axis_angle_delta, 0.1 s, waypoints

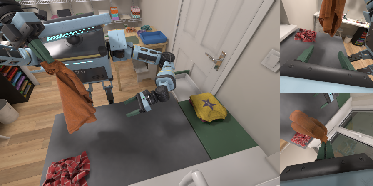R 488 -2 1324, 46 41 -79, 27 78 56, 4. L 471 233 972, 1 -94 -34, -100 0 -3, 80. Base. Camera 906 203 1553, -67 15 -73, 22 97 0

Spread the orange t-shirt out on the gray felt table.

right position: 0.7 0.4 -0.3; rotation: -0.83 -0.34 0.44 11.5; gripper: 0.0
left position: 0.9 0.4 0.2; rotation: -0.99 0.15 0.00 2.4
base: 0.0 0.0 0.0
